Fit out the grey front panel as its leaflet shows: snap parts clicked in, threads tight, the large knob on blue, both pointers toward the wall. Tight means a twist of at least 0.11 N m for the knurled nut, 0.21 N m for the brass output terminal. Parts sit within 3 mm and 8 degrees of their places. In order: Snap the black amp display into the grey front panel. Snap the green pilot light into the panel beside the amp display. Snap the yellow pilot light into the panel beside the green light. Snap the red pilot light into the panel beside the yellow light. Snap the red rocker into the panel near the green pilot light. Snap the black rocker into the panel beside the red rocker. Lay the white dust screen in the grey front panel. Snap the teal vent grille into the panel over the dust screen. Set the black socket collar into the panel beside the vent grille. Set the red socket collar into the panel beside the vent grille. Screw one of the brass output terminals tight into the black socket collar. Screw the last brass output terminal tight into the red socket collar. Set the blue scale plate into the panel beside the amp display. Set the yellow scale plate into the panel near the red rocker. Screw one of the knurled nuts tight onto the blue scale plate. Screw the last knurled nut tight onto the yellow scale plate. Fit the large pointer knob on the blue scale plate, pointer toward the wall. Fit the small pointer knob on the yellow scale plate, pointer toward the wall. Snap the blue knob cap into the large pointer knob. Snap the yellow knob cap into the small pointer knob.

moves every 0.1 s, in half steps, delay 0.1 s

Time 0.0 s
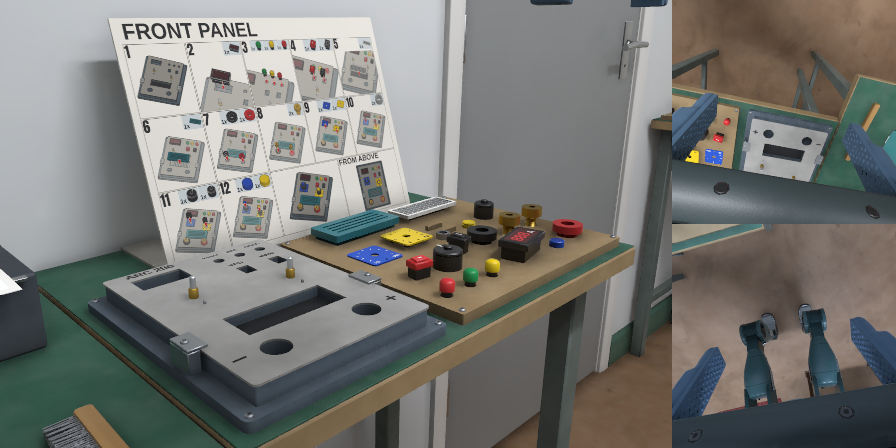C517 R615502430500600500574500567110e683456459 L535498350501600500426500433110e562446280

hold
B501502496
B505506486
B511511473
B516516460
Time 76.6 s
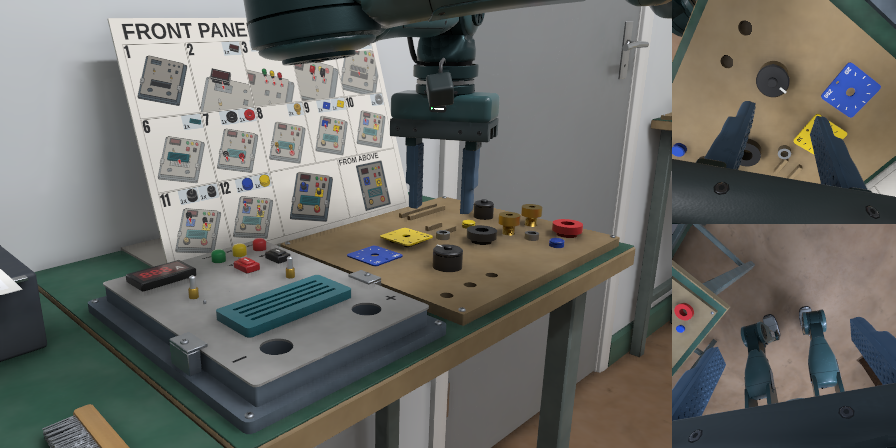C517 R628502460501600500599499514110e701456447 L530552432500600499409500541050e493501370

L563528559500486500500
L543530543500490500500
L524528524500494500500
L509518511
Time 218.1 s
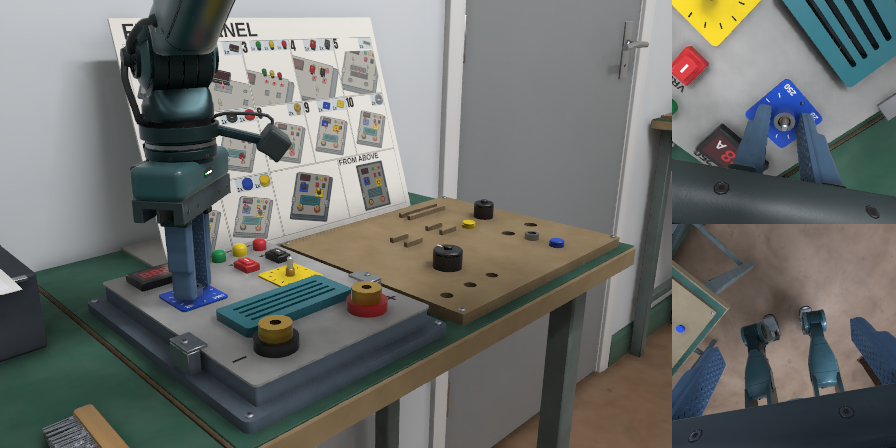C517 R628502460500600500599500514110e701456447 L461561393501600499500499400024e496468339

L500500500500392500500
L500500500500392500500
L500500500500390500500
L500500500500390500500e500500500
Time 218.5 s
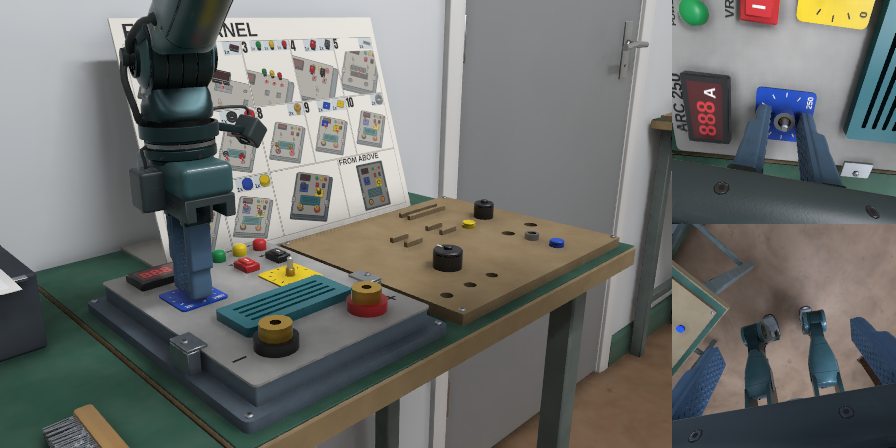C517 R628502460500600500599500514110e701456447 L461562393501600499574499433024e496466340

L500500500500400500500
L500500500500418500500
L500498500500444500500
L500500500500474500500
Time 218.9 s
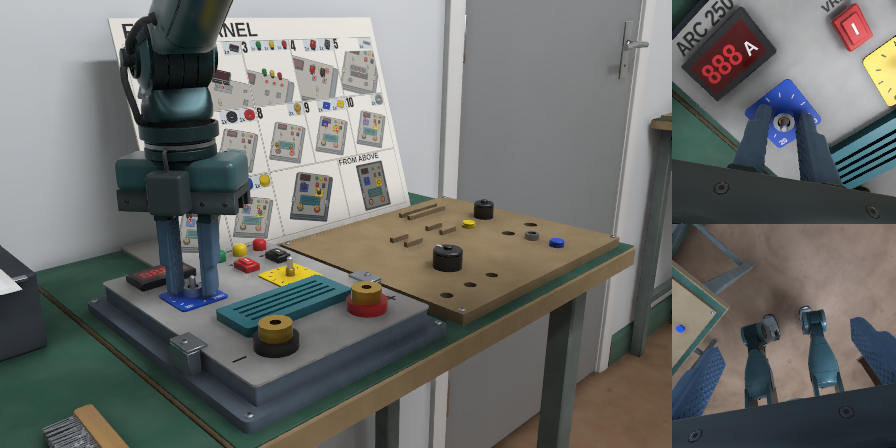C517 R628502460500600500599500514110e701456447 L461562393501600499600499495024e496466340

hold
hold
L500500500500502500476
hold
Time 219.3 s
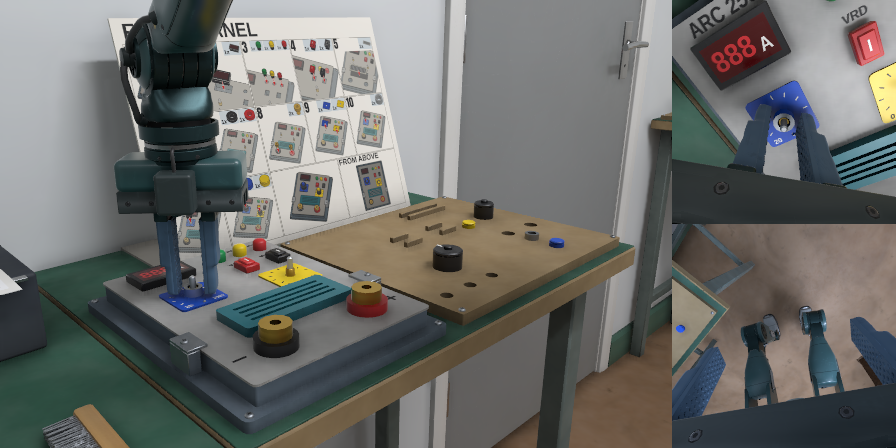C517 R628502460500600500599500514110e701456447 L461562393501600499600499501024e496466340

hold
hold
hold
hold
L500500500500528500500
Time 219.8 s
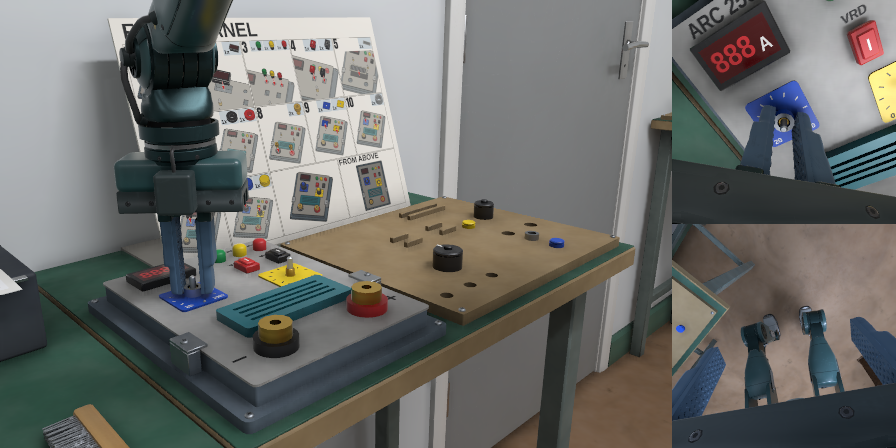C517 R628502460500600500599500514110e701456447 L461562393501600500600499501017e496466340

L500500500500560500500
L500500500500584500500
L500500500500600500500
L498500500500606500500
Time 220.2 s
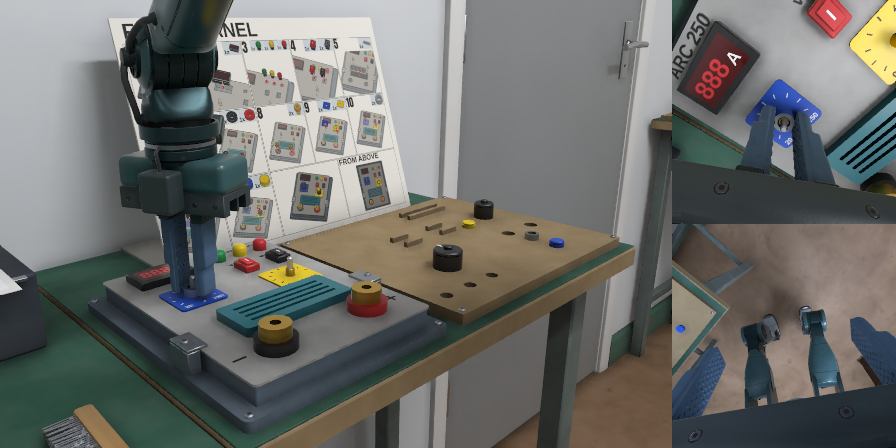C517 R628502460500600500599500514110e701456447 L461562393501600499583499444017e496467339

L498500500500608500500
L498500500500608500500
L498500500500608500500
L498500500500610502500
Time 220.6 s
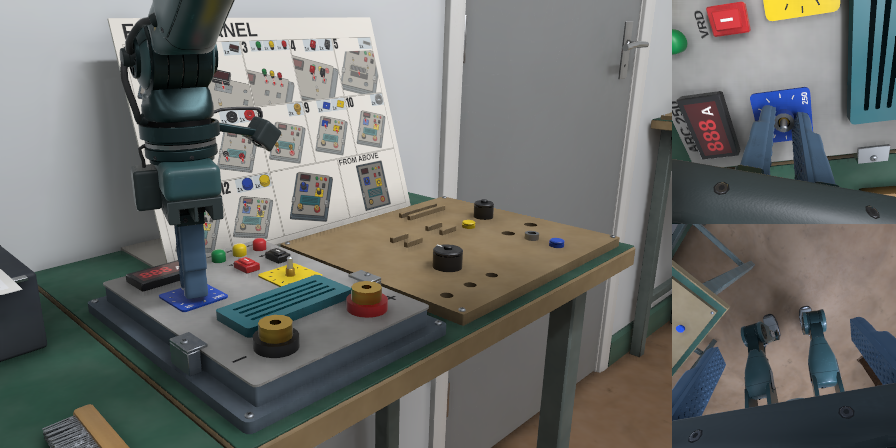C517 R628502460500600500599500514110e701456447 L461562393501600499516499401017e496468339

L498500500500610502500
L498500502502610500500
L498500502500608500500
L498500502500610500500
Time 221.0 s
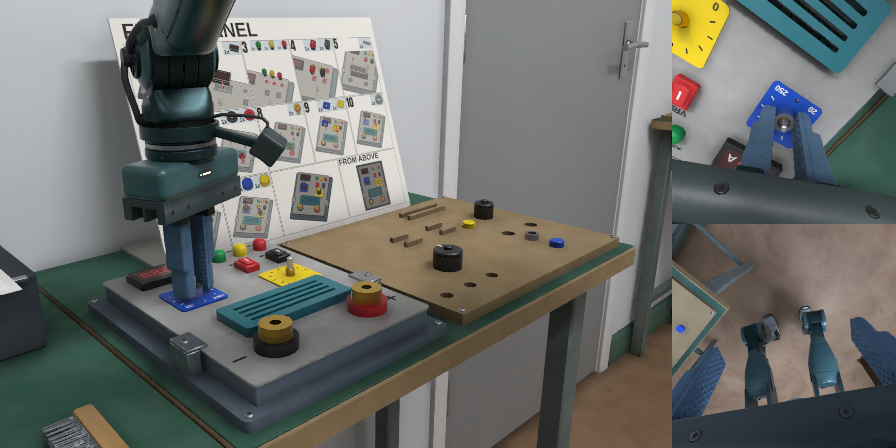C517 R628502460500600500599500514110e701456447 L461562393501600499438500422017e496469338

L498500502502610500500
L498500502502608500500
L498500502502608500500
L498500502500608500500
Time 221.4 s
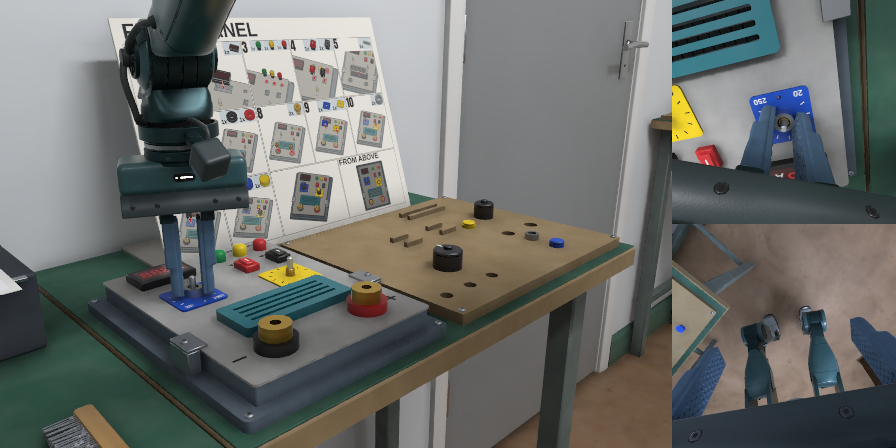C517 R628502460500600500599500514110e701456447 L461562393501600499400501493017e496469338

L500500502500610500500
L500500502502610500500
L500500502502610500500
L500500502502608500500
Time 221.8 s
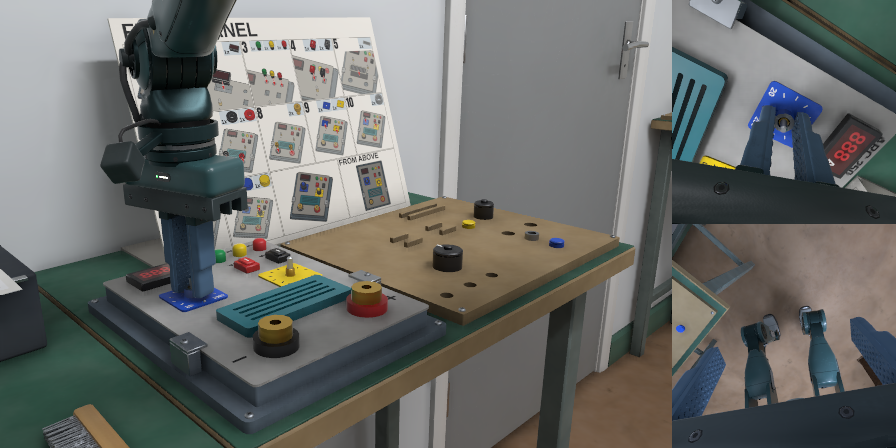C517 R628502460500600500599500514110e701456447 L461562393501600499428501569017e496470337

L500500502500608500500
L500500502500610500500
L502500502500610500500
L502500500502608500500
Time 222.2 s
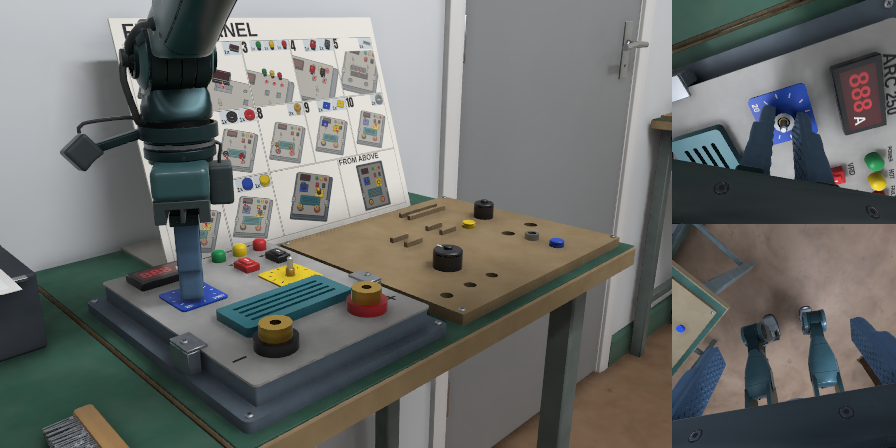C517 R628502460500600500599500514110e701456447 L461562393500600499503501600017e495471337

L502500500502604500500
L502500500500592500500e500512494
L502500500500572500500
L502500500500540500500
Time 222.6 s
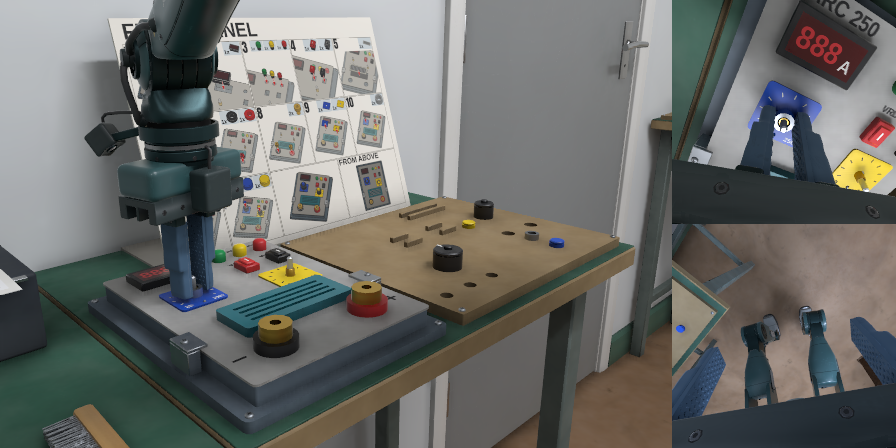C517 R628502460500600500599500514110e701456447 L461562393500600499565501576017e496472336

hold
hold
L500500500500500500510
L500500500500500500507
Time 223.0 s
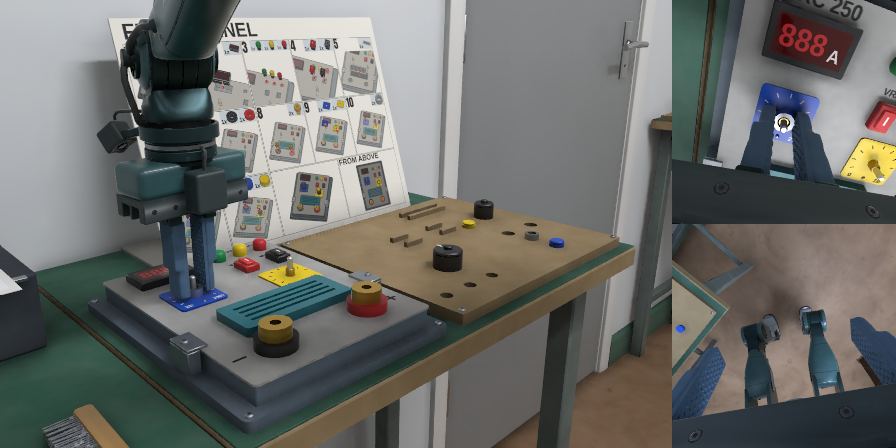C517 R628502460500600500599500514110e701456447 L461562393500600499570500572020e496472336

hold
hold
L500500500500494500500
L500500500500470500500
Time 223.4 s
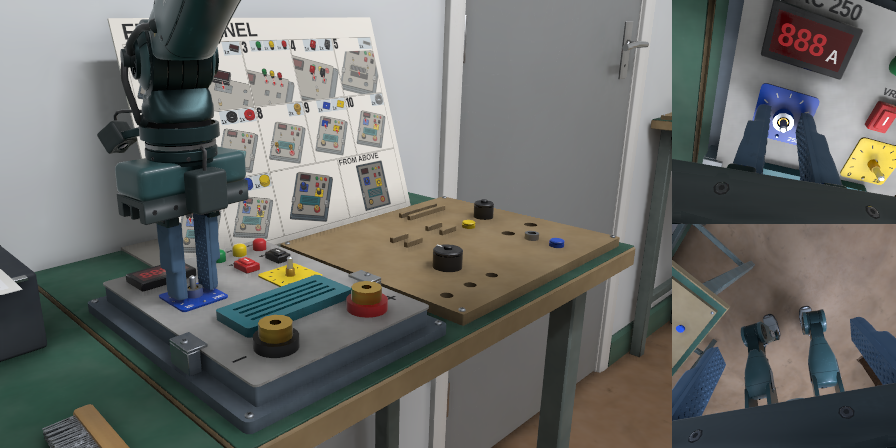C517 R628502460500600500599500514110e701456447 L461562393500600499568500573024e496472336

L500500500500442500500
L500500498500418500500
L500500498500400498500
L500500500500392498500
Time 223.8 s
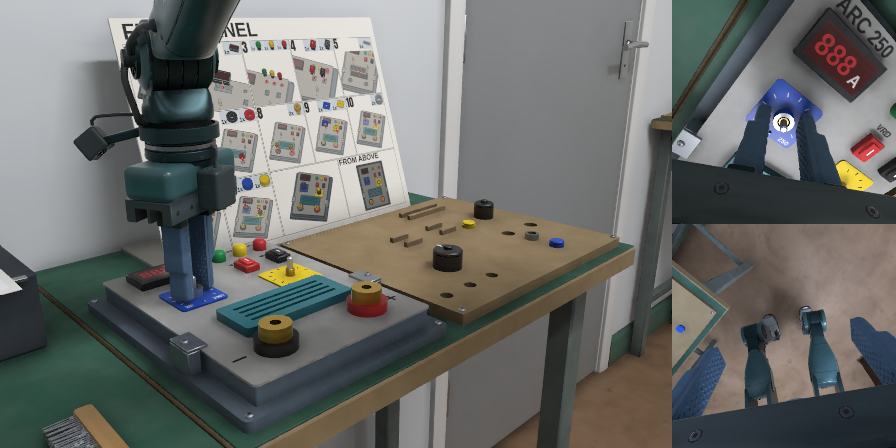C517 R628502460500600500599500514110e701456447 L461562393500600499517501599024e496472336

L500500502500390500500
L500500500498390500500
L500500500500392500500
L500500500500392500500
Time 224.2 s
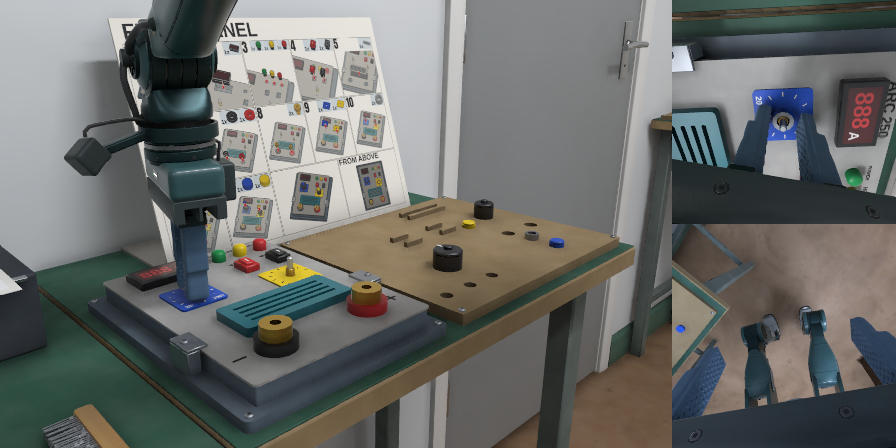C517 R628502460500600500599500514110e701456447 L461562393501600499439501579024e495471337

L500500500500390500500
L500500500500390500500
L500500500500392500500
L500500500500392500500
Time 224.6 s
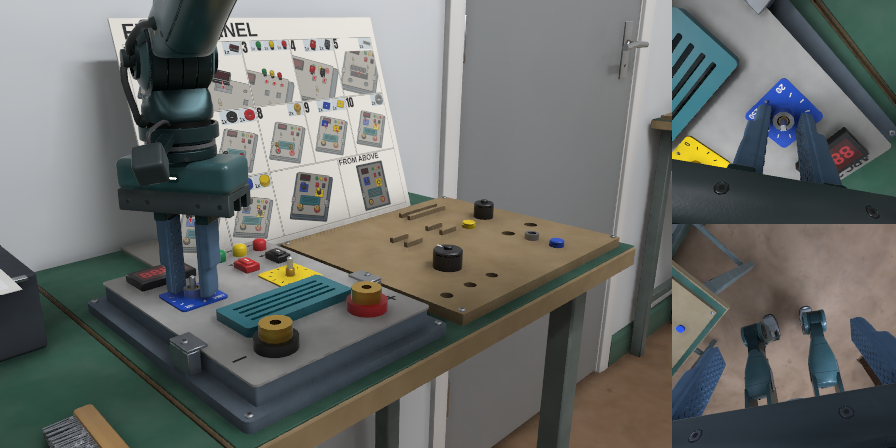C517 R628502460500600500599500514110e701456447 L461562393500600499400500508024e496470338

L500500500500390500500e500500500
L500500500500390498500
L500500500500392498500
L500500500500392500500
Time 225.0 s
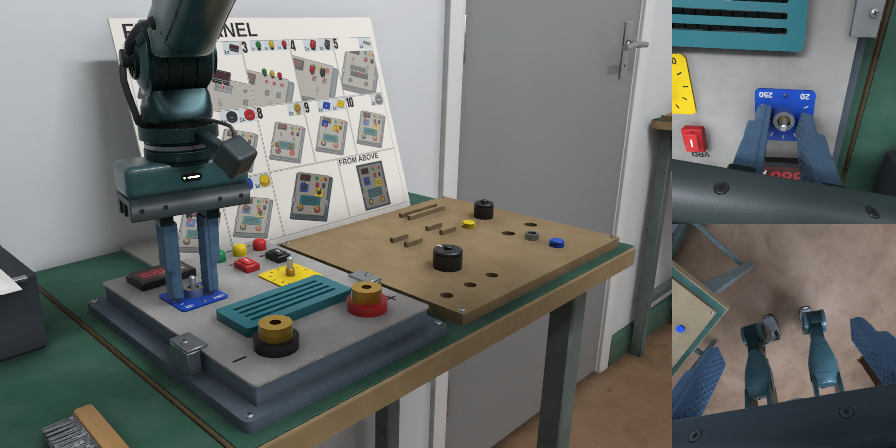C517 R628502460500600500599500514110e701456447 L461562393501600499427500432024e495469338

L500500500500392500500
L500500502500390500500
L500500500500390500500
L500500500500392500500
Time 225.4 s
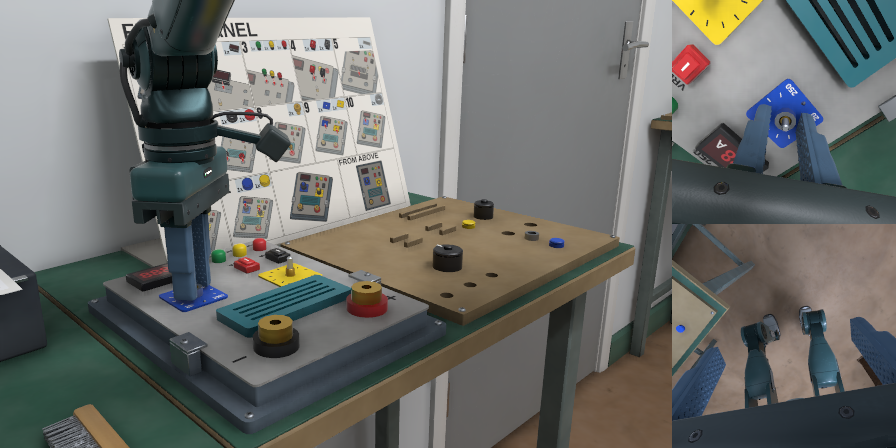C517 R628502460500600500599500514110e701456447 L461562393501600499501499400024e496468339

L500498500500392500500
L500500500500392500500e500500500
L500500500500390500500
L500500500500390500500
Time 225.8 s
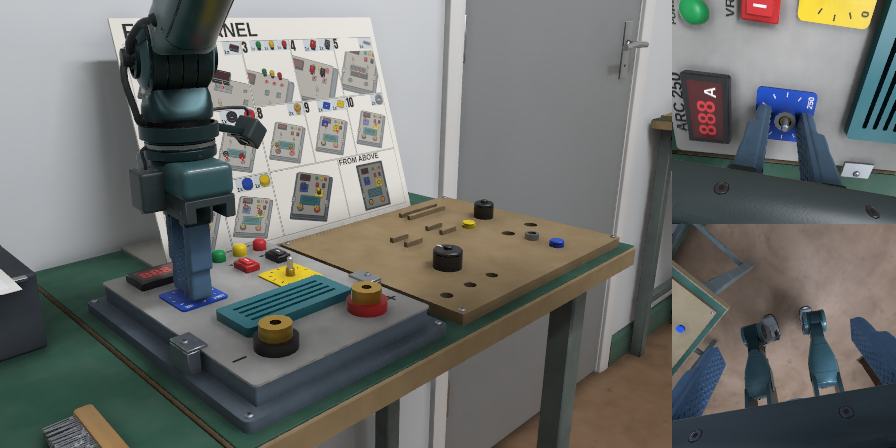C517 R628502460500600500599500514110e701456447 L461562393500600499575499433024e496467339

L500500500500394500500
L500500502500408500500
L500500500500428500500
L500500498500460500500
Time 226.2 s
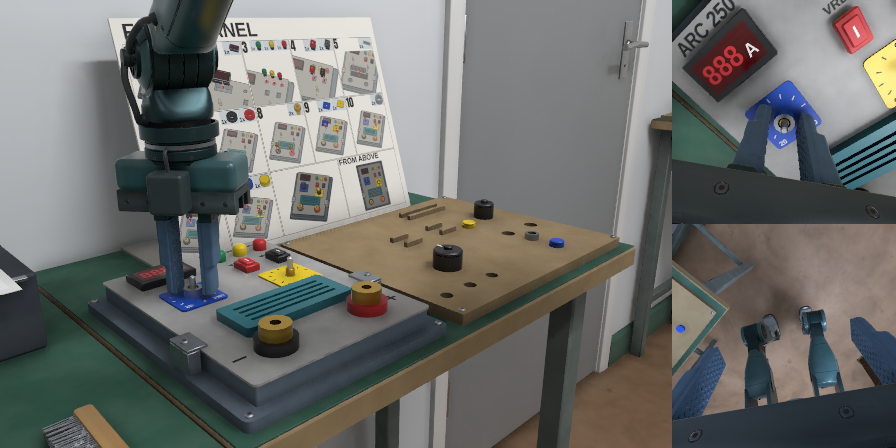C517 R628502460500600500599500514110e701456447 L461562393501600499600499496024e496466340

hold
hold
L500500500500500500476
hold
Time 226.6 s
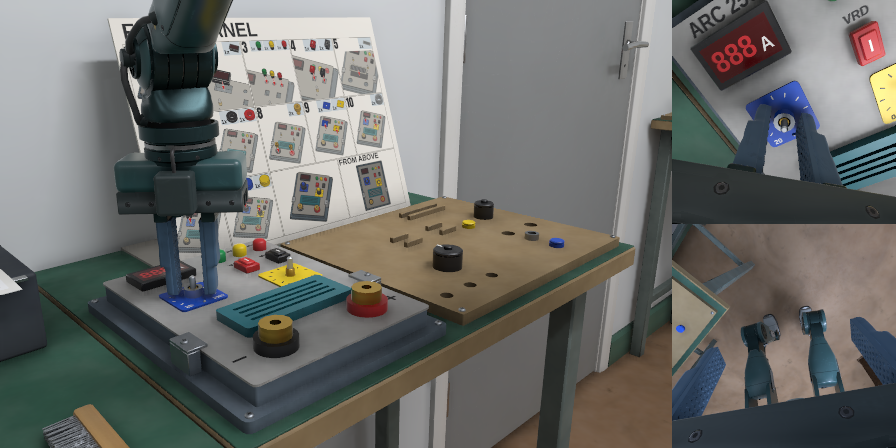C517 R628502460500600500599500514110e701456447 L461562393501600499600499502018e496466340

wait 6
L498500500
hold
hold
L498500500500530500500
L498500500500562500500
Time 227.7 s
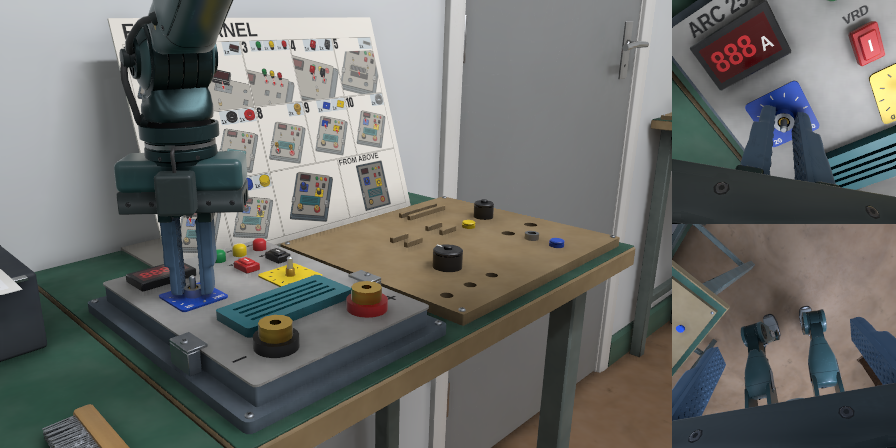C517 R628502460500600500599500514110e701456447 L461562393501600499600499499017e496466340

L498500500500584500500
L498500500500600500500
L498500500500608500500
L498500500500612500500
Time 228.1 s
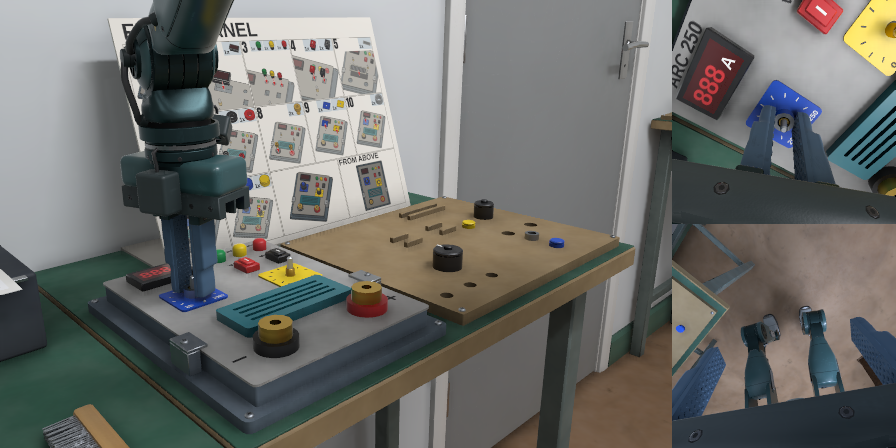C517 R628502460500600500599500514110e701456447 L461562393501600499578499437017e496467339

L498500500500610500500
L496500500500610500500
L496500500502610500500
L496500500502610500500
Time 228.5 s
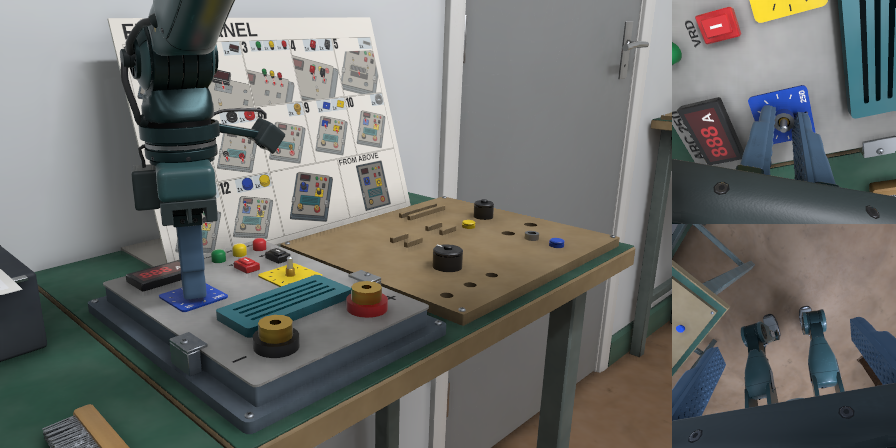C517 R629502460500600500599500514110e701456447 L461562393501600499506499400017e495468339

L496500500502610502500
L496500500502610502500
L496500500500612502500
L496500502500610502500
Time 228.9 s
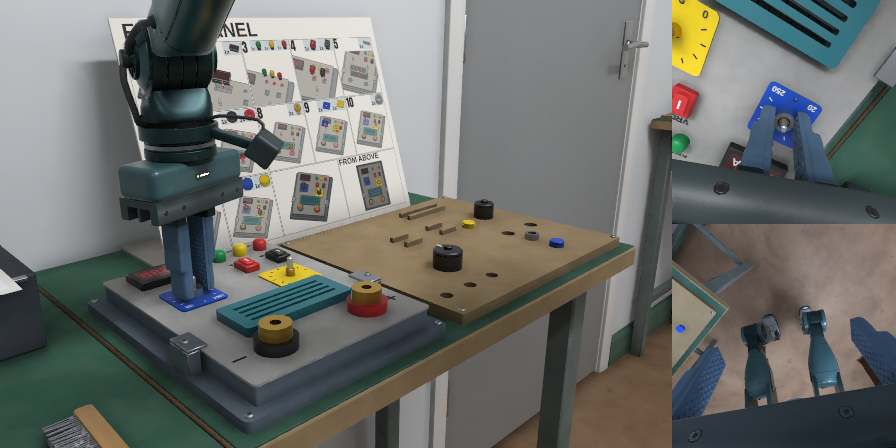C517 R629502460500600500599500514110e701456447 L461562393501600499430500428017e495469338

L498500502502610502500
L498500502502610500500
L498500502500610500500
L498500502500610500500
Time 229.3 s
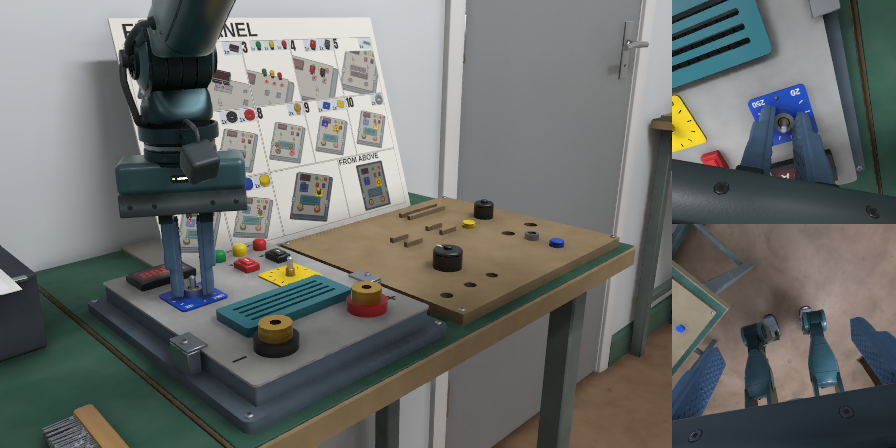C517 R628502460500600500599500514110e701456447 L461562393501600499400501503017e495470338

L498500502502610500500
L498500502502608500500
L498500500502610500500e500510494
L500500500500610502500
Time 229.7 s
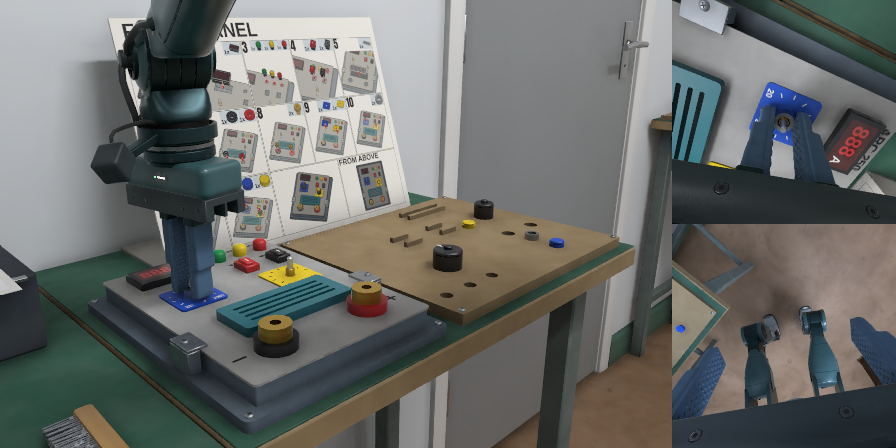C517 R628502460500600500599500514110e701456447 L461562393501600499435502576017e495471337

L500500500500610502500
L500500500502606500500
L500500500502592500500
L500500500500572500500
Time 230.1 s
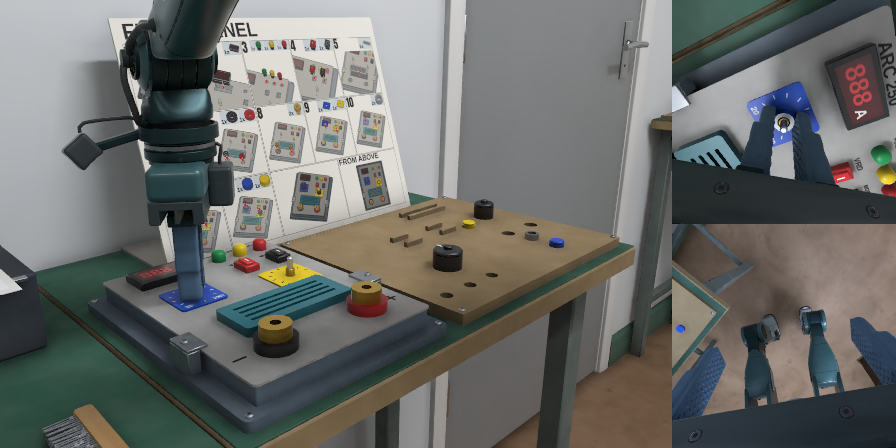C517 R628503460500600500599500514110e701456447 L461562393501600499509501600017e495472336

L500500500500542500500
hold
hold
hold
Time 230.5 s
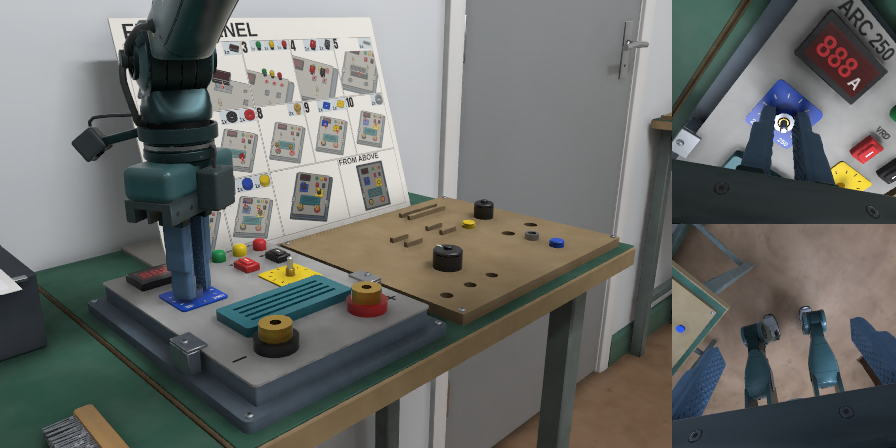C517 R628502460500600500599500514110e701456447 L461562393500600499535501594017e495472336

L500500500500522500500
L500500500500546500500
L500500500500554500500
L500500498500552500500
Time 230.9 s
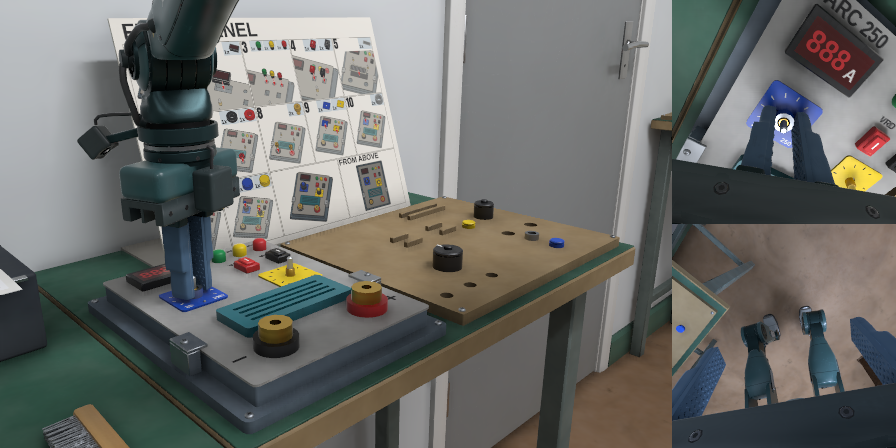C517 R628502460500600500599500514110e701456447 L461562393500600499555500584016e495472336

L500500498500532500500
L500500498500512500500
hold
hold
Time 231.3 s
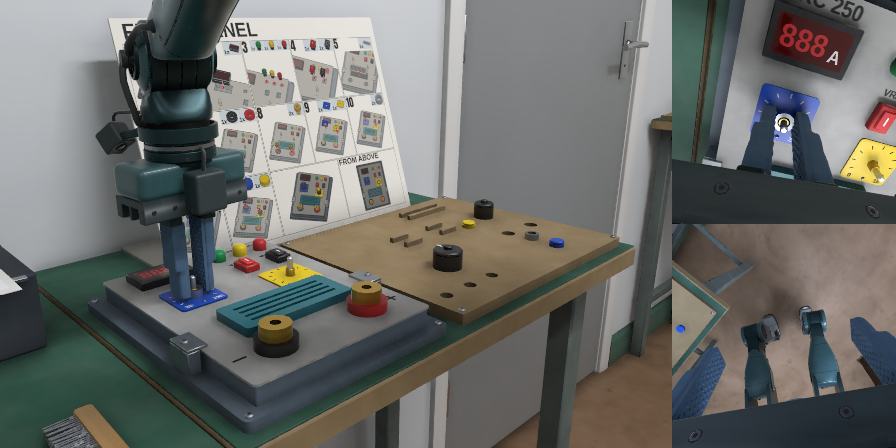C517 R628502460500600500599500514110e701456447 L461562393501600499569500572016e495472336

L500500498500502500510
L500500498500502500508
hold
L500500502500500500500
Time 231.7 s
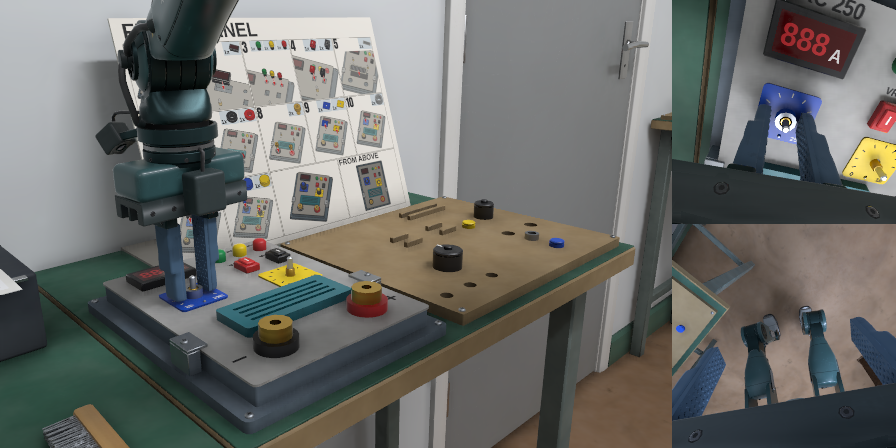C517 R628502460500600500599500514110e701456447 L461562393501600499570500571024e496472336

hold
hold
hold
L500480500
L504462502500498500506
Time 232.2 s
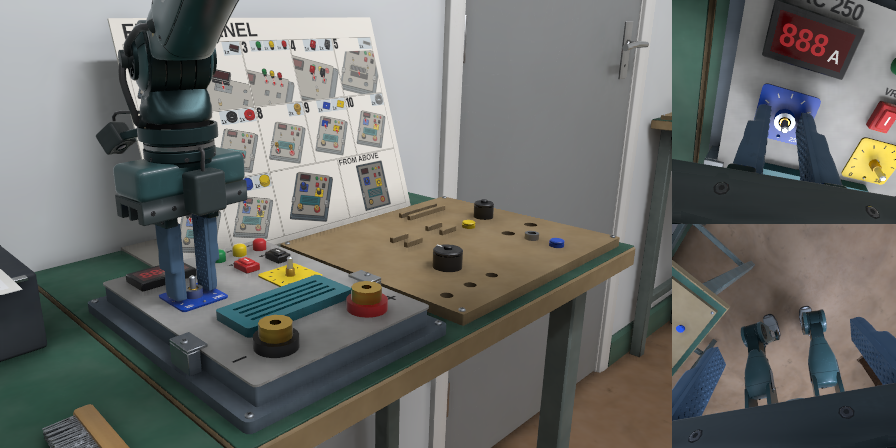C517 R628502460500600500599500514110e701456447 L461561393501600499570500571024e496471336

L517462509500488500500
L531472518500480500500
L544480523500472500500
L552486528498466500500
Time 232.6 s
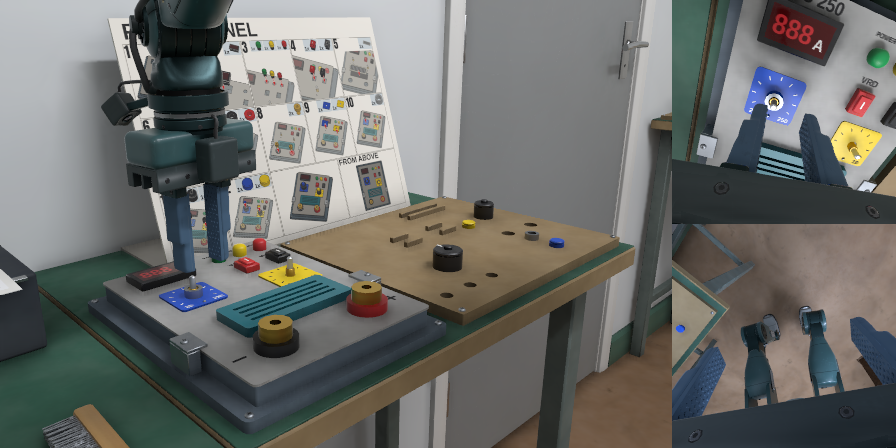C517 R628502460500600500599500514110e701456447 L465554396500600500562500579030e497469334

L555490532500462500500
L555492532500462500500
L556494530500462498500e496510504
L556496530500462498500
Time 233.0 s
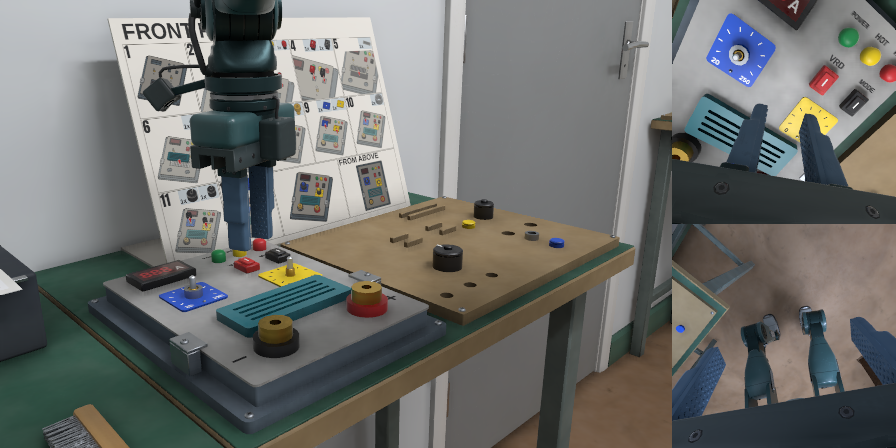C517 R628502460500600500599500514110e701456447 L478551402500600499537501593030e496470335

L555498532500462500500
L557498532500462500500
L556500530500462498500
L554500530500462500500
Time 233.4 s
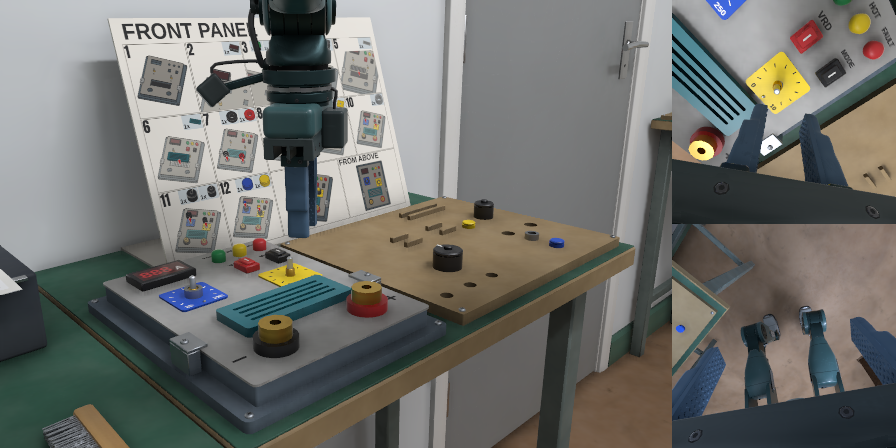C517 R628502460500600500599500514110e701456447 L490551409500600499509501600030e495472338

L555500532500462500500
L557500532500462500500
L557502532500462500500
L556502530500464498500
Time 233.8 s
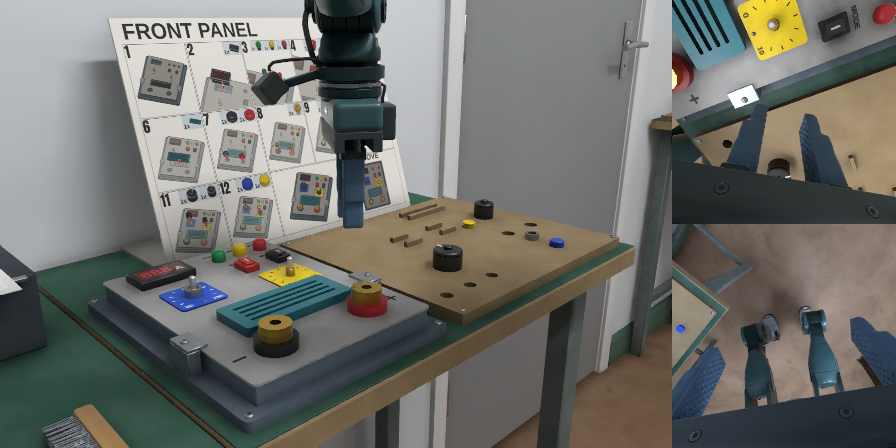C517 R628502460500600500599500514110e701456447 L502551416500600499480501598030e492477345

L554502530500464498500
L555504532500462500500
L555504532500462500500
L556504530500462500500
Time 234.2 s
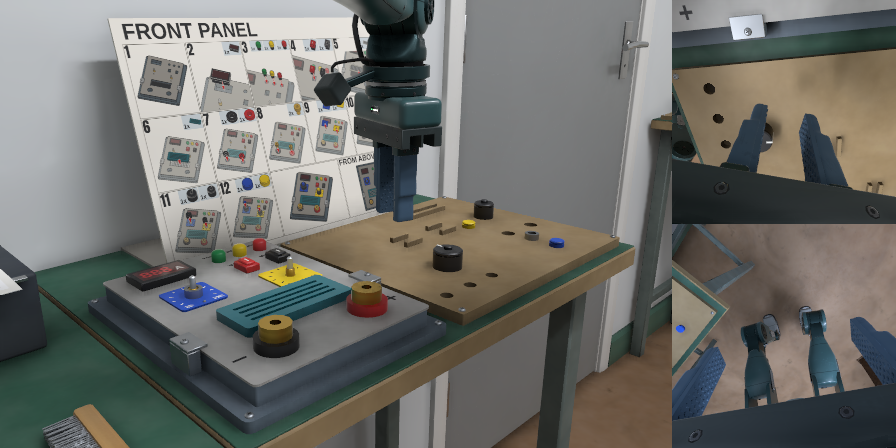C517 R628502460500600500599500514110e701456447 L515552423500600499453501589030e491485354

L554504530500462500500
L555504532500462500500
L557506532500462500500
L557508532500462500500
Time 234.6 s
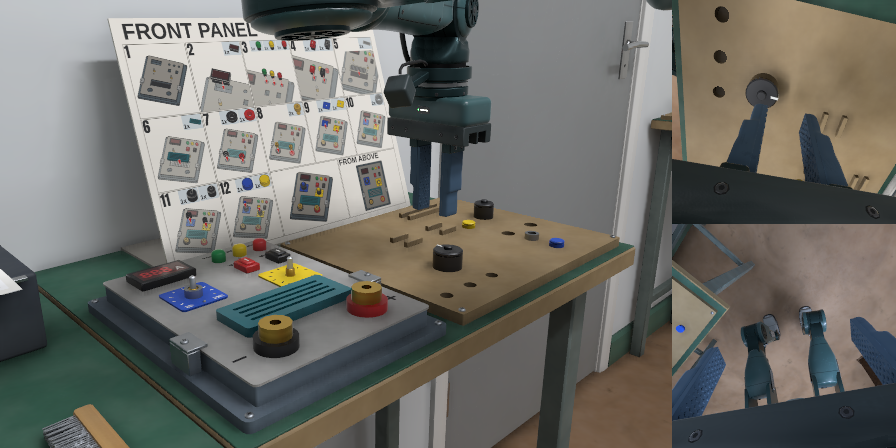C517 R628502460500600500599500514110e701456447 L527552429500600499430501572030e491494365

L556508530500462500500e510530557
L554508530500464500500
L554508530500464500500
L554512530500462500500
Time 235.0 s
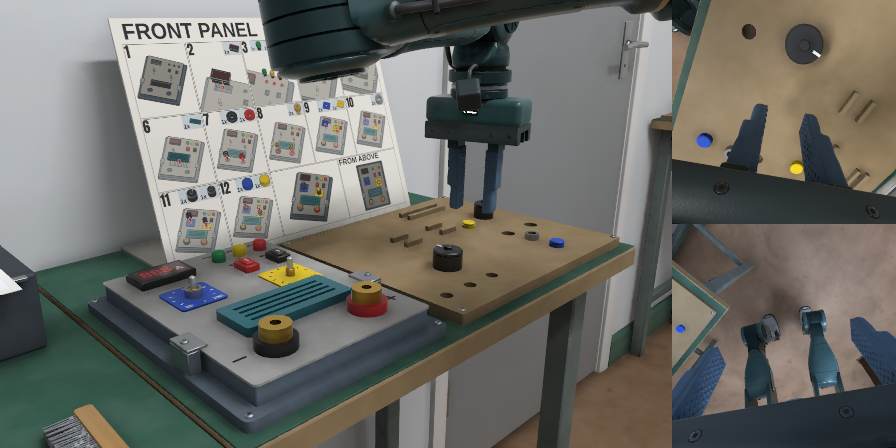C517 R628502460500600500599500514110e701456447 L539554436500600499413500549030e494501378

L555514532500462500500
L557514532502462500500
L554518530502464500500
L548522528500466498500
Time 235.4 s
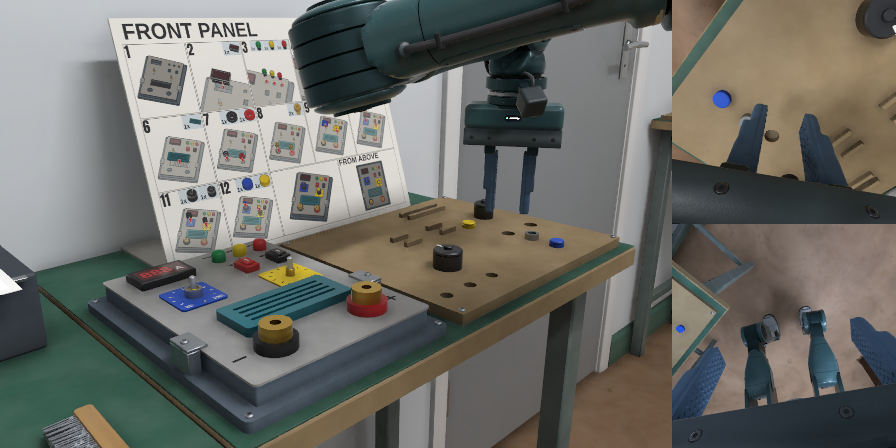C517 R628502460501600500599500514110e701456447 L552557443500600500402500522030e501509390

L536524521500476498500
L523524512500484500500
L510516505
hold
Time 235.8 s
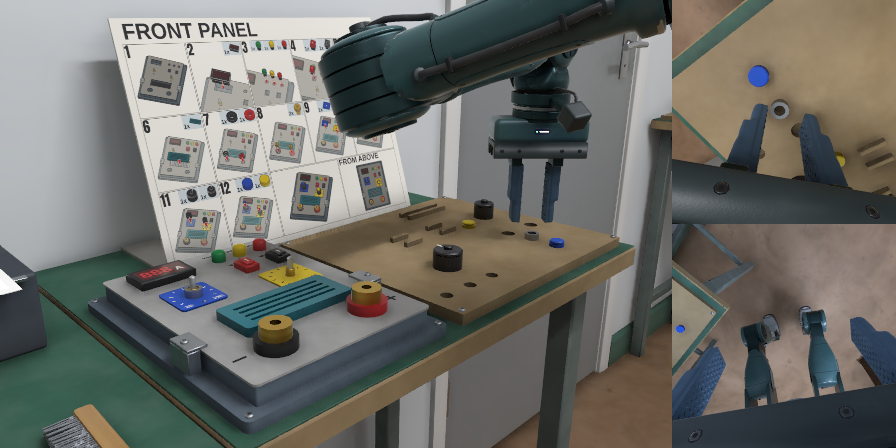C517 R628502460500600500599500514110e701456447 L559562447500600499400500505030e505513395

L500500500
hold
L500502500
L500516500
L500526500
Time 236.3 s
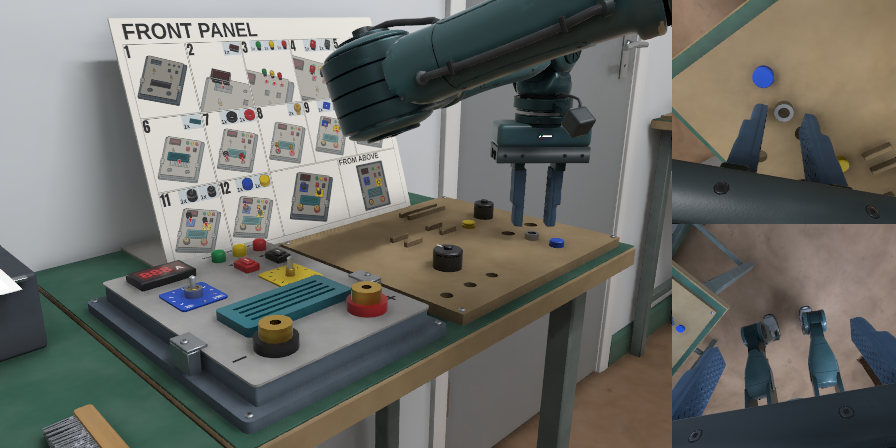C517 R628502460500600500599500514110e701456447 L559564447500600499400500505030e505513395

L500520500
L500510500
hold
hold
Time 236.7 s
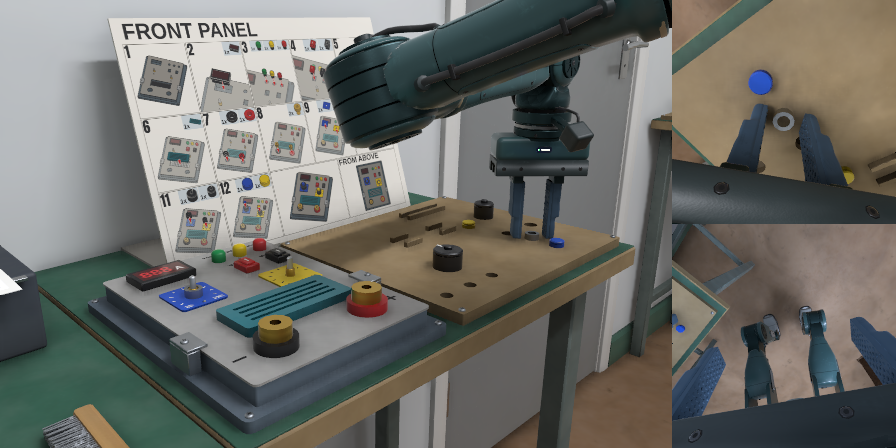C517 R628502460500600500599500514110e701456447 L559567447500600499400500505030e505514394

L500500500500500500470
hold
hold
hold
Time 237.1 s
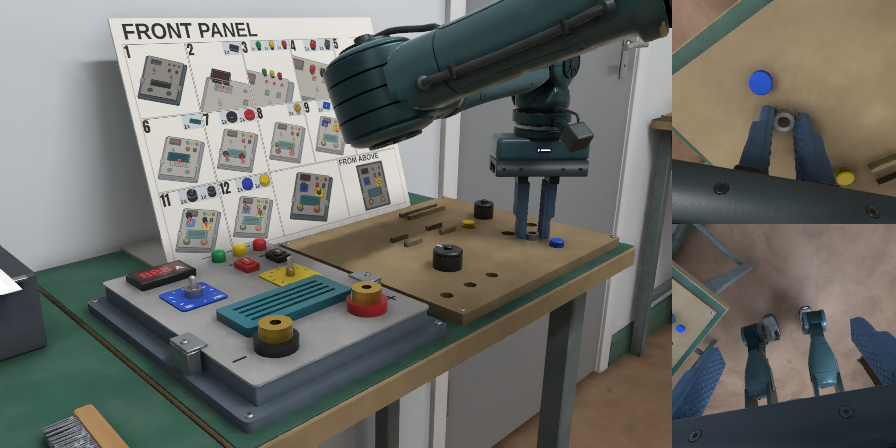C517 R628502460500600500599500514110e701456447 L559567447500600499400500505017e505514394

hold
hold
L487484491500494500500
L471468482500486500500
L448466472500476500500
